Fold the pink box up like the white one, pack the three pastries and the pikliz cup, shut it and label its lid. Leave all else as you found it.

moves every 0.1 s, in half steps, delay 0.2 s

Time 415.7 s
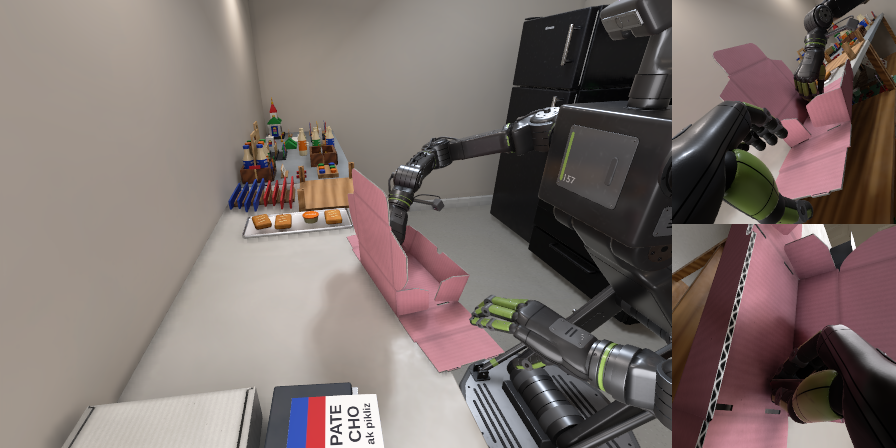C526 R524614429457590504487498401000t514542624i520554625m504553625r488553620l472554608e583571516 L565605344467578553542562434072t515497625i521410626m504410625r488409622l473407608e659571287

hold
hold
hold
hold
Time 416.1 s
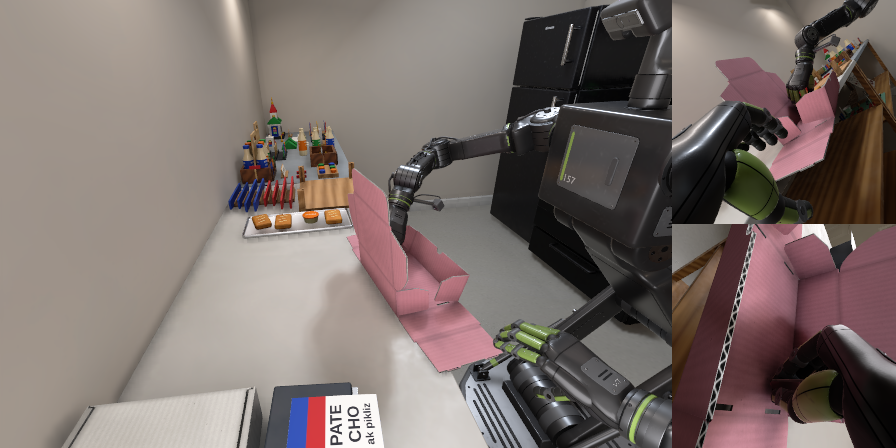C526 R524614429457590504487498401000t514542624i520554625m504553625r488553620l472554608e583571516 L570610338469574559534567434072t515497625i521410626m504410625r488409622l473407608e663582292

hold
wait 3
R497530505 L500534502504498501500t500491500i500509500m500505500r500505500l500508501
L504570501507498504500
R497532505 L506590501509498504500t500497500i500503500m500505500r500505500l500506501
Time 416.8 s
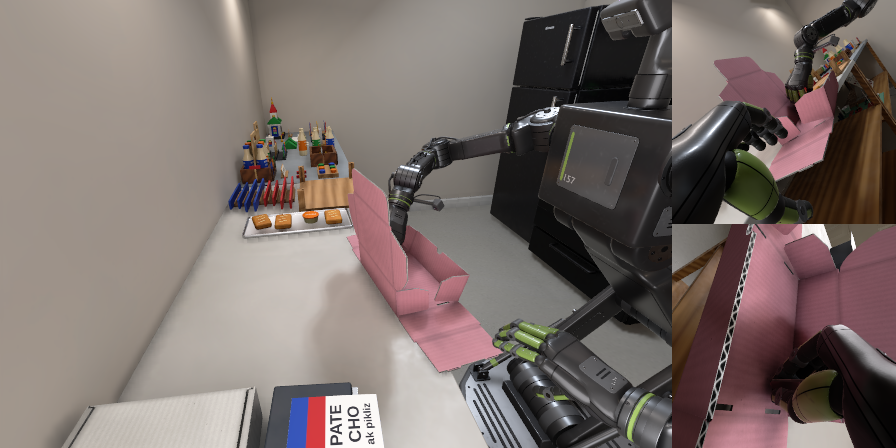C526 R524614429457590504487498401000t514542624i520554625m504553625r488553620l472554608e583571516 L570610338469574559534567434072t515496625i521410626m504410625r488409622l473408608e663582292

L505590503511496505500t500498500i500502500m500505500r500505500l500502500e503556540
L501574515509496504500t500498500i500502500m500501500
L495550528505498503500t501487498i500508499m500502499
L486528550503500503500t500497500i500502500m500502500
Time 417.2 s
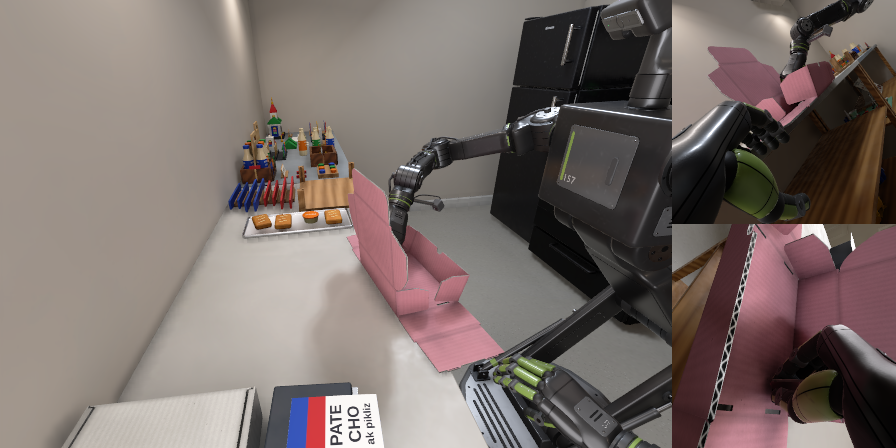C526 R524614429456590504487498401000t514542624i520554625m504553625r488553620l472554608e583571516 L572629338465568564533573441057t515489625i521418626m504417625r488417622l473416609e664594300

L478514573504500501500t500502500i500498500
L475498584502500500500e487522519
L475484584502502500500t500503500e483516512
L477466567502506500500e479506503
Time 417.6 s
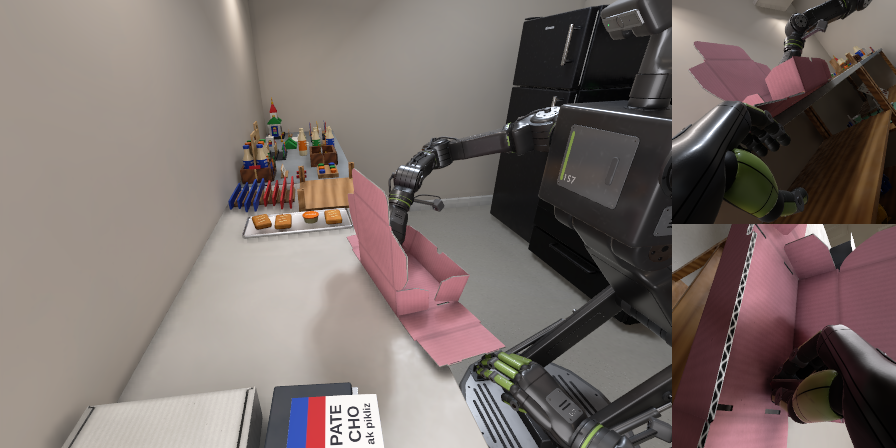C526 R524614429456590504487498401000t514542624i520554625m504553625r488553620l472554608e583571516 L569635351463565566532576443051t515486624i521420625m504419625r488418622l473416609e662602306

L482448547502508500500e478494490
L489428528500508498500m500499500
L495414519504506493500
L499410520512496486500m500498500
